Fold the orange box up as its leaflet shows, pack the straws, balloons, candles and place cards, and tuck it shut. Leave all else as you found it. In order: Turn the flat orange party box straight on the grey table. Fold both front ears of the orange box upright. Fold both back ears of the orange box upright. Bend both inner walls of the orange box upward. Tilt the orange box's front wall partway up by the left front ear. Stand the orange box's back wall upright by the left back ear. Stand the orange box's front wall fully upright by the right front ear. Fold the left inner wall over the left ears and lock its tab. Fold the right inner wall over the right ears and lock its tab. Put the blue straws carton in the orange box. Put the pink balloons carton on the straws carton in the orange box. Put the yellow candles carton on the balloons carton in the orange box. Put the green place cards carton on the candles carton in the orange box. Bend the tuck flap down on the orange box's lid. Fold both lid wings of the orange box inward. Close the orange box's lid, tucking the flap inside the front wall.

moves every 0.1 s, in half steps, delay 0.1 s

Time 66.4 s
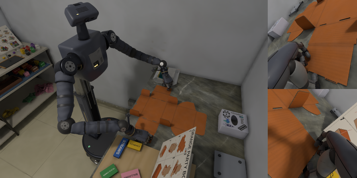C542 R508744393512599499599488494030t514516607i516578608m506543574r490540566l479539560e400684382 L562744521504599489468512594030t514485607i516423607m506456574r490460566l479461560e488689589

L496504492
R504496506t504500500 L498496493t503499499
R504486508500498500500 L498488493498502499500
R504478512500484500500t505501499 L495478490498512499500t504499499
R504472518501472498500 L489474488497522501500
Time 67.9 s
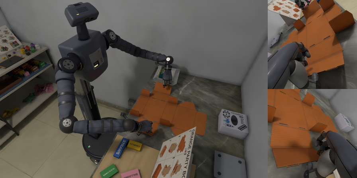C542 R510729403509599507579489560029t517516607i516578608m506543574r490540566l479539560e411671376 L556729515497599489526512596029t517483607i516423607m506456574r490460566l479461560e500683582

R498502525503466499500 L489504490499518502500
R490514509502468501500t505500499 L495516503t502499499
R487518500502470501500 L499518510
R487518496502470501500t502500499 L502516513t501500500
R487514494503470499500t501499499 L504514514t501501500
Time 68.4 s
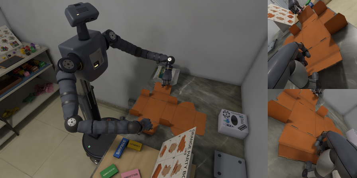C542 R508730404507599510558488581029t521517607i516578608m506543574r490540566l479539560e416673378 L556730516496599489534512593028t518482606i516423607m506456574r490460566l479461560e501683581

R488506492501472498500 L506508515t500501500
R492500493500482500500t498499500 L504502512t499501500
R497498497t496499500 Lt498501500
Rt495499500
hold
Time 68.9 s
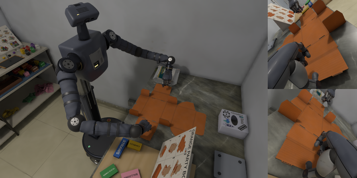C542 R506731403505599511547488588029t518516607i516578608m506543574r490540566l479539560e418673379 L556731518496599488534512593029t517483607i516423607m506456574r490460566l479461560e501683581

R499504497 L500504500t499501500
R491520489 L502522511
R483538482 L504544520
R485548482496500501500 L502554518504500499500
R494550492493500502500 L500554506507500498500
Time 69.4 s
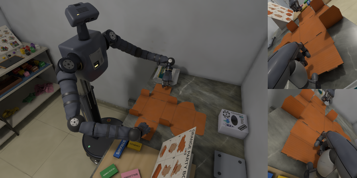C542 R503738400505599510547489588029t516516607i516578608m506543574r490540566l479539560e417675380 L557739521496599490534511594029t516484607i516423607m506456574r490460566l479461560e500684580

R503532510495500503500 L495534490
R507514522e509500503 L491510478503502499500
R514498528499500502500 L488494473
R514486528497502501500 L487484470503500497500
R514470534496500501500 L484470467505498497500e502492507
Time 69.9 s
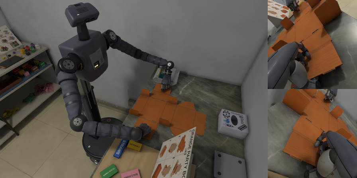C542 R506741405503600507547492588029t516516607i516578608m506543574r490540566l479539560e420676381 L555742516497600493534507594030t516484607i516423607m506456574r490460566l479461560e500686578

R514458541 L482454464
R518454546503500499500 L481452458497500501500
R520458547508500496500 L478456452493502502500
R522458548503500499500 L479458451497500501500t500499500
R522458548494500504500 L479458451504500499500
